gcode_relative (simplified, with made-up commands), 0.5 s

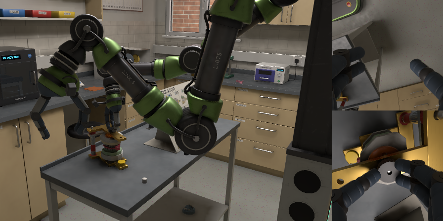R 635 32 160, 17 -8 -98, 88 -44 19, 18, tips 0 -18 144, 12 18 146, -12 17 145. L 387 459 333, 0 0 -100, 40 91 0, 60, tips 0 39 145, 12 -38 146, -12 -38 147. Base. Camera -182 883 590, 52 -80 -29, -83 -55 2

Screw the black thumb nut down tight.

T1 G91 G1 X0.9 Y0.8 Z0.0 A-0.1 B0.1 C-20.5 S3.3
T2 G91 G1 X0.0 Y0.0 Z0.0 A0.0 B0.0 C0.0 S60.3
